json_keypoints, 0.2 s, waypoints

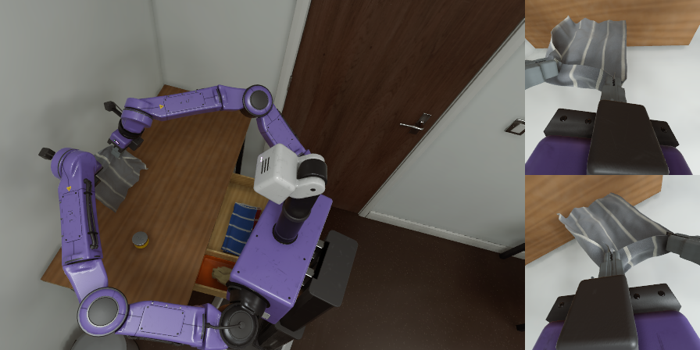R 635 -44 530, 42 20 -88, -3 98 21, 3. L 644 79 531, 39 -25 -89, 16 97 -20, 2. Base. Camera 58 375 1365, 13 -56 -82, -90 -41 14
{"right": {"points": [584.2, -68.2, 636.4, 635.4, -55.0, 528.1, 634.7, -32.9, 532.8]}, "left": {"points": [597.3, 108.7, 637.0, 646.1, 89.4, 528.6, 642.5, 68.0, 533.0]}, "base": [0.0, 0.0, 0.000]}

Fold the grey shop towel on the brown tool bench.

{"right": {"points": [584.8, -63.6, 636.3, 635.9, -50.2, 528.1, 635.3, -29.9, 532.3]}, "left": {"points": [597.1, 114.3, 636.5, 645.8, 93.3, 528.3, 642.5, 74.0, 532.5]}, "base": [0.1, 0.0, 0.003]}
